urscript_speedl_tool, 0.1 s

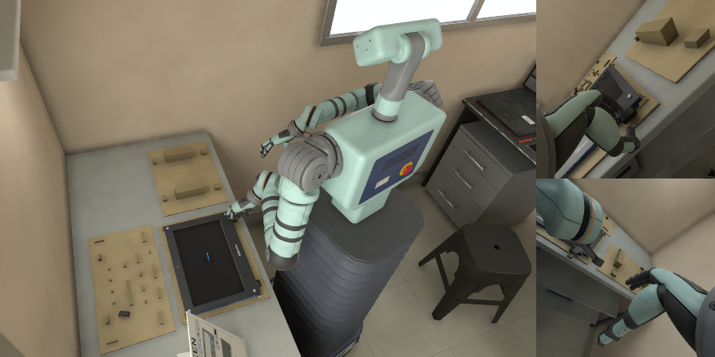R 122 1010 1051, -3 100 0, -100 -3 -7, 81, tips 13 -10 103, 18 89 104, 3 89 106. L -2 1168 874, 0 100 0, 93 0 36, 10, tips 14 -23 91, 15 -55 90, 6 -37 62. Base. Camera 2005, 7 73 68, 100 -9 0

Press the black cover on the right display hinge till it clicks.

speedl(in_tool([0.006, 0.000, -0.002, 0.00, 0.00, 0.00]), a=5) # right
rq_move(0) # right
set_thumb([0.000, 0.000, 0.000]) # right
set_index([0.000, 0.000, 0.000]) # right
set_middle([0.000, 0.000, 0.000]) # right
speedl(in_tool([-0.001, 0.004, 0.028, 0.00, 0.00, 0.00]), a=5) # left
rq_move(221) # left
set_thumb([0.000, 0.000, 0.000]) # left
set_index([0.000, 0.000, 0.000]) # left
set_middle([0.000, 0.000, 0.000]) # left
set_base([0.000, 0.000, 0.00])
